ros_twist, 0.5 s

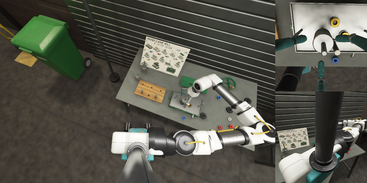R 358 -400 165, 0 -1 -100, -75 -66 1, 69, tips 0 -41 199, 35 21 200, -35 20 200. Base. Camera 31 -11 1145, 36 2 -93, 3 -100 -1

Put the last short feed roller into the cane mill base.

twist: {linear: {x: 0.091, y: 0.148, z: 0.119}, angular: {x: 0.00, y: -0.01, z: 0.00}}
gripper: {position: 0.070}
thumb: {thumb_x: 0.000, thumb_y: 0.000, thumb_z: 0.000}
index: {index_x: 0.000, index_y: 0.000, index_z: 0.000}
middle: {middle_x: 0.000, middle_y: 0.000, middle_z: 0.000}
cmd_vel: {linear: {x: 0.000, y: 0.000}, angular: {z: 0.000}}
